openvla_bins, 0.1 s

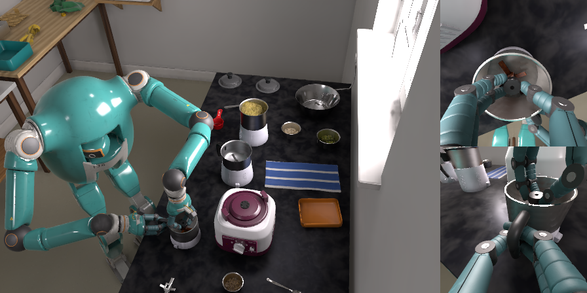R -196 283 1460, 89 7 45, 29 66 -70, 0, tips 0 9 140, 12 -7 143, -12 -6 144. L -133 274 1416, 5 72 69, -73 50 -46, 18, tips 0 18 145, 12 -18 146, -12 -18 146. Base. Camera 1244, -6 -73 -69

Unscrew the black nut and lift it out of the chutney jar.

128 128 128 128 128 128 0 128 128 128 128 128 128 128 128 128 128 128 128 125 98 99 7 128 128 128 128 128 128 128 128 128 128 128 128
